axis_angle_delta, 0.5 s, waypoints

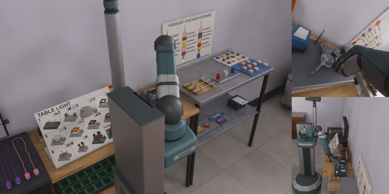R 411 535 75, 14 20 -97, 55 80 24, 3, tips 14 36 124, 24 54 125, 6 54 124. Base. Camera -483 -672 1033, 46 70 -54, 83 -56 -3

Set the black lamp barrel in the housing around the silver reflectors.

position: 0.0 0.0 0.1; rotation: -0.06 0.96 0.28 0.1; gripper: 1.1; thumb: 0.1 -0.3 0.0; index: 0.0 0.6 0.0; middle: 0.0 0.5 0.0
base: 0.0 0.0 0.1
